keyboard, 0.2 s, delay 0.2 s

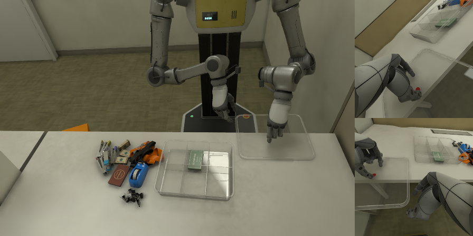R 160 776 792, 48 88 0, -44 24 -86, 27, tips 14 20 134, 17 79 135, 7 47 80, -11 43 71. L 286 770 660, 0 100 0, 36 0 93, 28, tips 14 -20 134, 16 -81 135, 7 -47 80, -11 -43 71. Camera 1546, -8 69 72, 99 11 0

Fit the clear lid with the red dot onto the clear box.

R> d2 r4 s18 q1 L> d27 r5 w10 i2 q6 j2 x1
